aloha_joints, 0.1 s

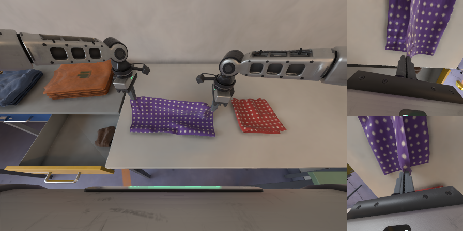R joints 85 41 -105 99 87 -75 -24, 425 -177 897, -7 0 -100, 99 -13 -7, 2. L joints 90 36 -110 85 95 -72 -49, 481 187 907, -7 0 -100, -99 13 6, 2. Torso joints 466. Base. Head 0 57. Camera 109 0 1325, 54 0 -84, 0 -100 0
[1.572, 0.621, -1.924, 1.487, 1.658, -1.261, -0.857, 0.02, 1.484, 0.719, -1.837, 1.736, 1.512, -1.302, -0.417, 0.02, 0.466, 0.000, 0.000, 0.000, 0.000, 1.001]

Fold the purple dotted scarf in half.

[1.536, 0.543, -1.962, 1.339, 1.704, -1.222, -0.935, 0.03, 1.450, 0.673, -1.853, 1.629, 1.518, -1.267, -0.474, 0.00, 0.468, 0.000, 0.000, 0.000, 0.000, 1.001]
